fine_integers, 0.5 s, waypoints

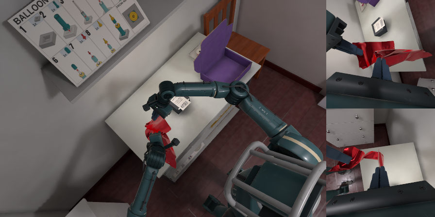R 595 25 355, 20 45 -87, 98 0 22, 2. L 511 79 347, 53 -41 -74, -58 47 -67, 2. Base. Camera 163 152 1247, 43 -19 -88, -70 -68 -20
59489,2549,35509,-19851,-20875,-7149,161,51092,7913,34739,-11536,24007,-9118,159,0,0,0

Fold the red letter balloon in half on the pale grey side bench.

60870,3608,35198,-19779,-20599,-6622,0,55883,6176,34203,-15926,18307,-9398,0,1,-6,-2
